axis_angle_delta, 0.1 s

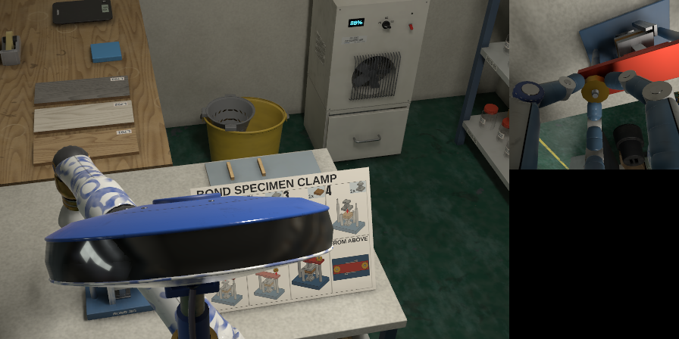R 586 86 175, 2 1 -100, -93 -36 -2, 28, tips 0 -21 146, 20 10 147, -20 12 147. Base. Camera -555 395 1362, 64 -42 -64, -53 -85 2

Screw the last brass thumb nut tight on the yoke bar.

position: 0.0 0.0 0.0; rotation: -0.02 -0.01 -1.00 3.0; gripper: 3.1; thumb: 0.0 -0.2 0.0; index: 0.1 0.2 -0.1; middle: -0.2 0.0 0.0
base: 0.0 0.0 0.0
